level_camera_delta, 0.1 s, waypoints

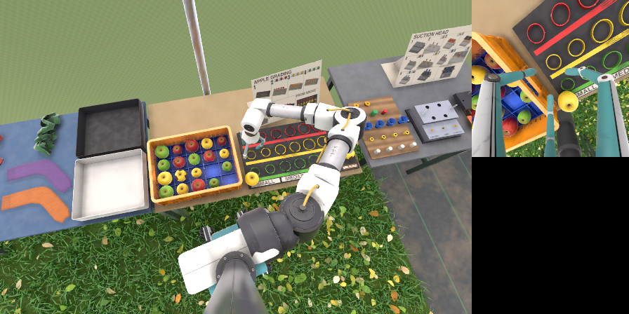R 65 1111 473, 0 100 0, 62 0 -78, 72, tips 0 -42 199, 37 21 199, -37 21 199. Base. Camera 1253, 0 93 36, 100 0 0

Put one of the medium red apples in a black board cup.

R363486496499470500501i500500500m500500500 B500500500
